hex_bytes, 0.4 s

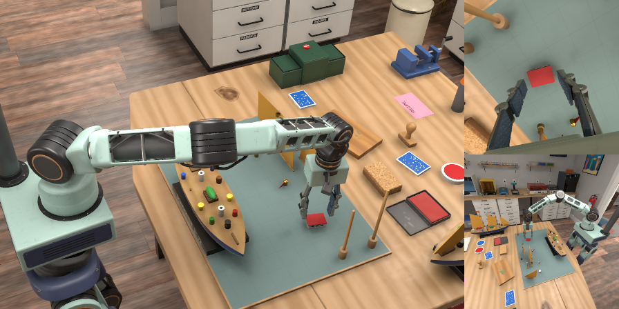R 259 1184 1044, -1 100 1, -99 -1 -17, 62. Base. Camera 1254, 2 69 73, 100 -3 0

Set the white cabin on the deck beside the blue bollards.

8027EF82C8008008008CD800800800
